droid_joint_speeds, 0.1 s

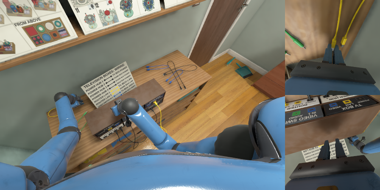R joints -42 2 125 1 -92 17, 416 93 242, 42 40 -82, -47 86 18, 21. L joints 25 28 54 14 -68 -100, 620 410 34, 32 -10 -94, 90 33 28, 10. Torso joints 742. Base. Camera 99 -11 873, 52 -9 -85, -17 -99 0

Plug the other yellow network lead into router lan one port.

[0.00, 0.01, -0.01, 0.00, 0.00, 0.00, 0.69, 0.07, -0.24, 0.94, -0.02, -0.76, 0.61, 1.00, 0.000, 0.000, 0.000, 0.00]
